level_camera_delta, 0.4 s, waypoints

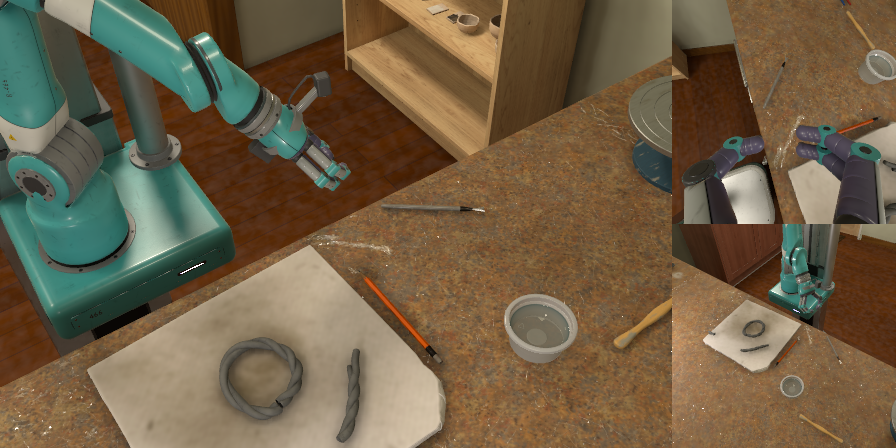R -26 672 732, 66 75 7, 29 -16 -94, 28, tips 0 -25 108, 10 17 109, -10 17 109. Camera 791, -3 73 69, 100 4 0

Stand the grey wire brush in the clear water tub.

R549532520492491507488t500510497i500494498m500494498
